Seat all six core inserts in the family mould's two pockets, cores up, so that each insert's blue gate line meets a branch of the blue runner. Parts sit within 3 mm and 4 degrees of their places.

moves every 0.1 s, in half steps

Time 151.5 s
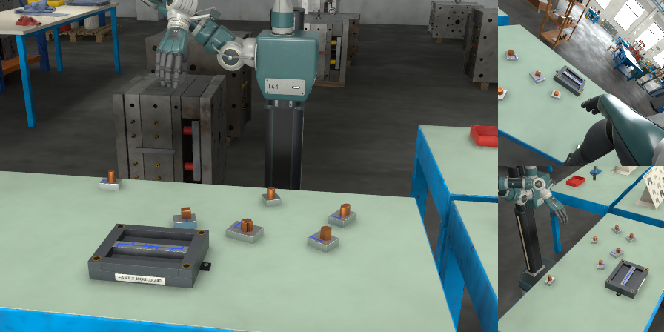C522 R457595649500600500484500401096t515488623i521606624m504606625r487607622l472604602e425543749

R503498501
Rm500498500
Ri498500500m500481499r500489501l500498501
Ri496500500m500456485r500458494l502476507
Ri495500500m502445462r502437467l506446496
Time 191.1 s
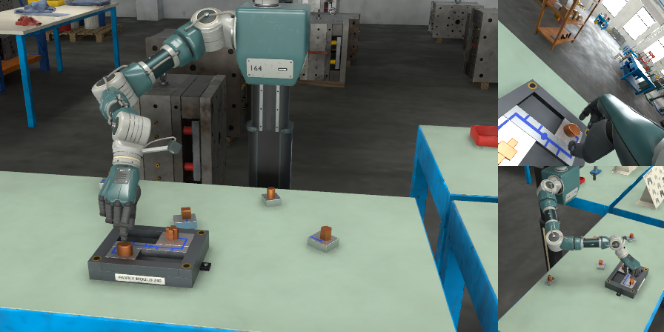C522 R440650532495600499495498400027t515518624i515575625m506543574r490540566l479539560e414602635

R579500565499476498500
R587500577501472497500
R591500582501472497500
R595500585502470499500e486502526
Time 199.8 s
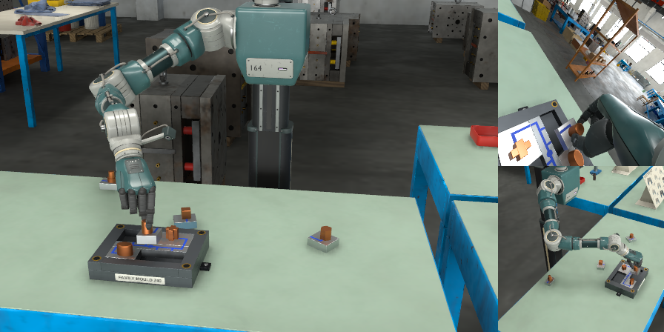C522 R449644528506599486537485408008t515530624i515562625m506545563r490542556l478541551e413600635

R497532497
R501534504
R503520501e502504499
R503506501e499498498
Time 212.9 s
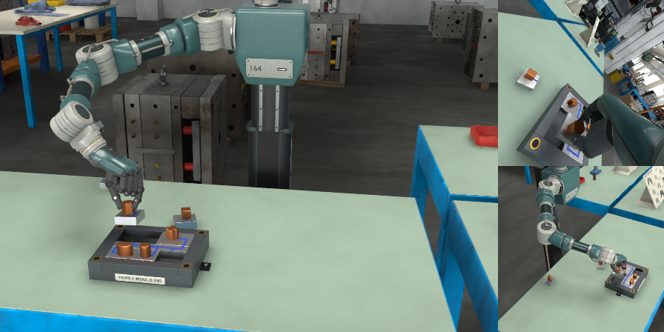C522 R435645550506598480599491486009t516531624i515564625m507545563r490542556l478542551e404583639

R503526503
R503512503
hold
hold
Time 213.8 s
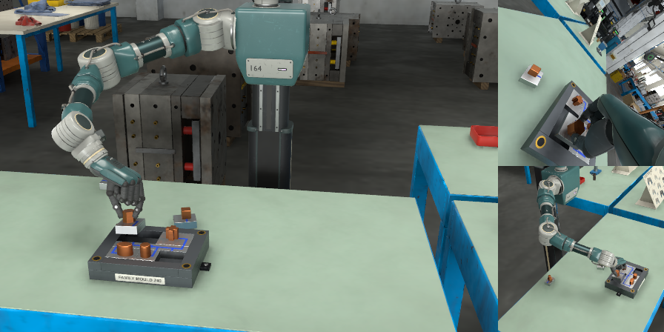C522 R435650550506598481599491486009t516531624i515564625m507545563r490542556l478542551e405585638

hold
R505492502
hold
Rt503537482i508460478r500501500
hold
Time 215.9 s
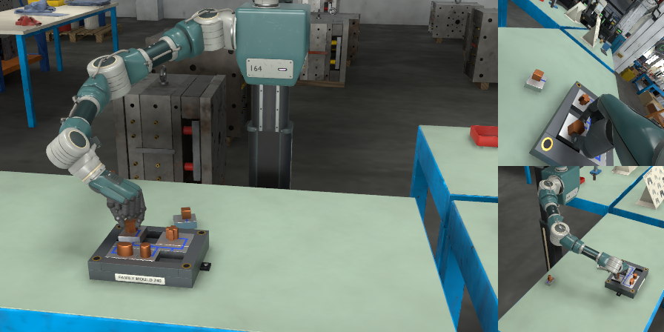C522 R436657550508600502599493487009t515531624i515564625m507545563r490543556l478542551e414588626

R501508502502500510500
R499504503
R499500503
R499498503
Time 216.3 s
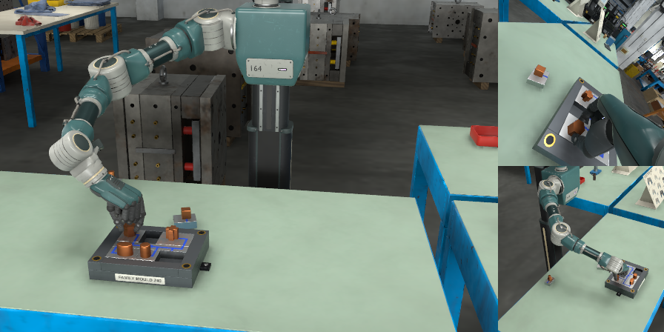C522 R435659550503600503599497487009t515531624i515564625m507545563r490543556l478542551e415588625

R499496503
hold
hold
R499498504t502520493i504478492
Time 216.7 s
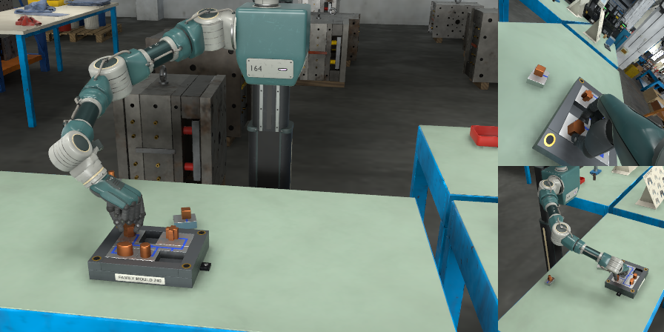C522 R435659549504600503599497487009t515531624i516564625m507545563r490543556l478542551e415588625

Rt500499500i500499500
Ri500501500
Rt499498500i499501500
R501498502t500498500i500501500
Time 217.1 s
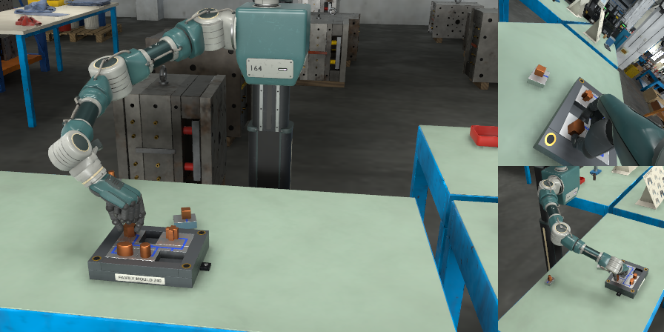C522 R435659550504600502599497487013t515529624i515568626m507545563r490543556l478542551e415588625

Rt500497500i500501499
Rt500491500i500507499m500499504r500499502l501498502
Rt500489500i500511499m500498507r500498506l500499502
R503498503m499499508r500499505l500499504
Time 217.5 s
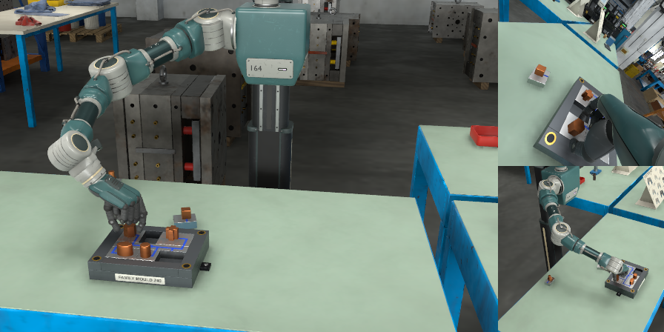C522 R434659550504600503599497487026t515520624i515577625m507543568r490541560l478541553e415588625

R505494502i500502500m499500506r500499503l500499503
R505482502t500499501m500501504r500500502l501497504
R507468502m500501503r500500502l501498503e494480500
R505456502r500500502l501499503
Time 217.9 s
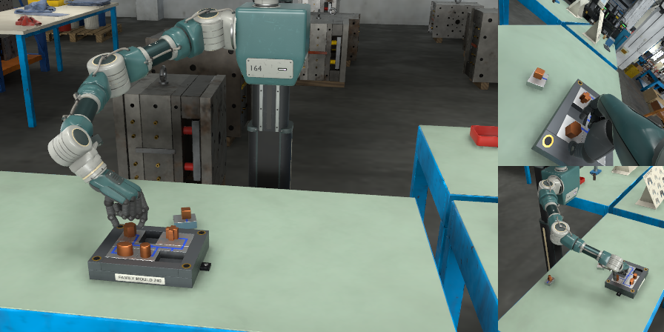C522 R435655550503600502599497487028t515517625i515577625m506544574r490541563l479538557e414586626

R506456504501496502500m500500501r500500502
R508472510500486500500r500500502
R518488519500472500500l500501501
R529498534500450500500r500499501
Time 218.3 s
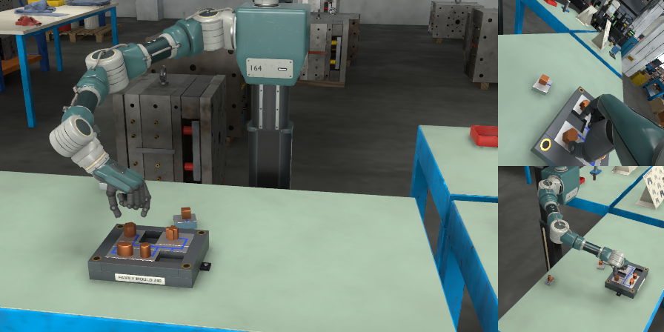C522 R437650552503600503600497500028t515517625i515577625m506544574r490541565l479539559e413584626

R540498547499432503500r500499501
R545498554498420501500e517496481
R546498558500416500500e518492479
R546498558500416500500e517494477
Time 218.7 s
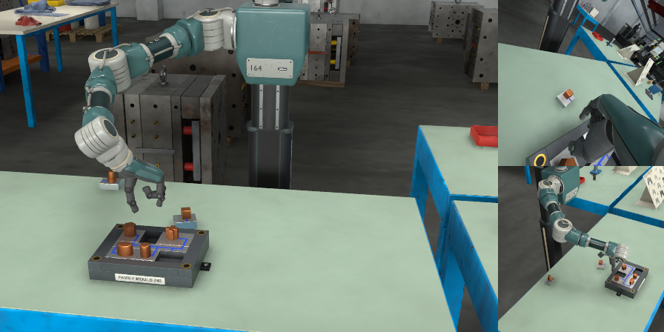C522 R446650563500600502584498554028t515517625i515577625m506544574r490540566l479539559e415583623

R546500558500416500500e515496482
R546498558500416500500
R546498558500416500500
R546498558500416500500
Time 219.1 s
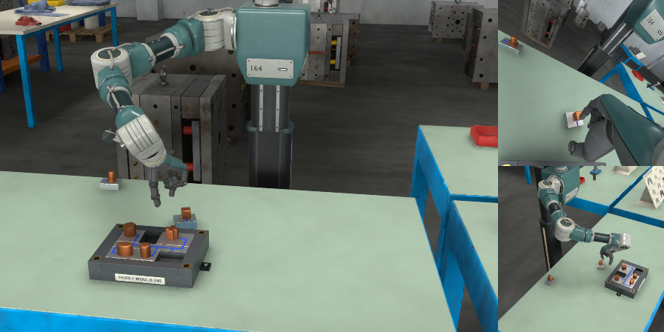C522 R455650574499600501539499592028t515517625i515577625m506544574r490540566l479539559e417582620

R546502556500416500500e514494484
R544506552500422500500e515496484
R537514544500432500500e514500486
R525530534502454499500
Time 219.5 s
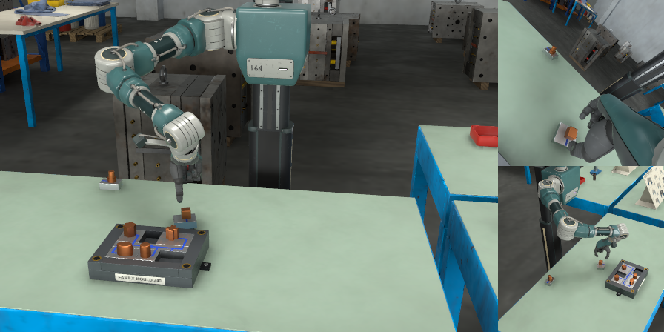C522 R463652584499600500488500599028t515517625i515577625m506544574r490540566l479539559e420581618

R515542518502474499500
R507538508500490500500
R503524503
hold
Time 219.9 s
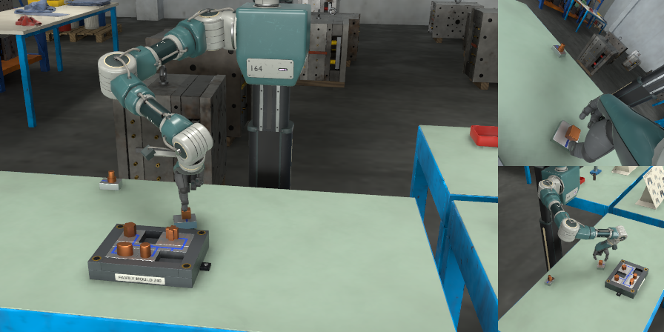C522 R464659585499600500480500598028t515517625i515577625m506544574r490540566l479539559e422585617

hold
hold
R505510502t500504500i500497501
R507520502500502500500t500506500i500496501
R507526502i500496500
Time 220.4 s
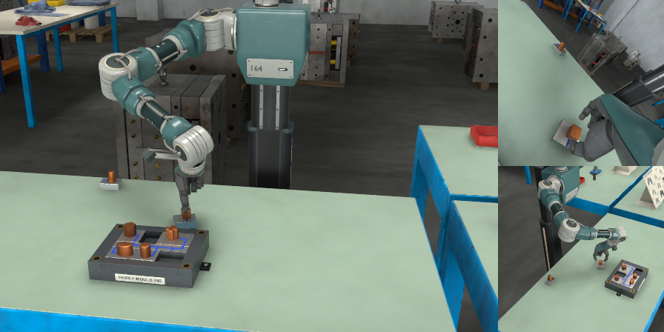C522 R464661586499600500481500598024t515520625i515575626m506544574r490540566l479539559e423586617

R505524502t500505500i500494500
R503520503t500505500i500494500
R501512502t500505500
Rt500505500i500494500
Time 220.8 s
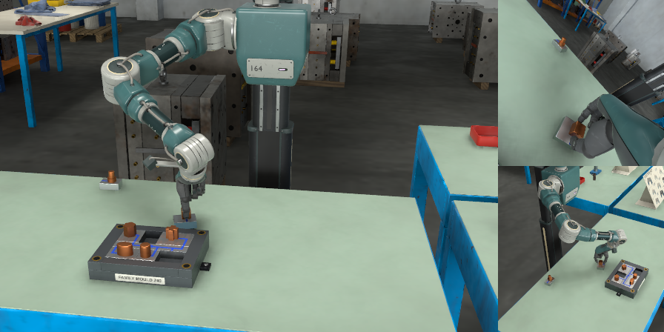C522 R464666586500600500481500598015t515526625i516568626m506544574r490540566l479539559e424588616

R503502501t500505500i500494500
R503500501t500505500i500494500
Rt500502499i500497499
Rt501517494i502482494m500500499r500500499l500500499
Rt503532486i506468485m500500497r500500497l500500497
